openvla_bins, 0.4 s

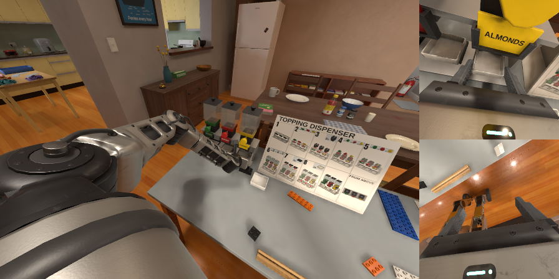R 347 318 113, 0 79 61, 71 43 -56, 110. L 175 95 767, 44 -3 90, 86 31 -41, 69. Base. Head 45 38. Camera 580, 0 -79 -61

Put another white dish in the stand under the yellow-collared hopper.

128 128 128 128 128 128 255 134 123 136 128 128 128 137 128 128 128 128 128
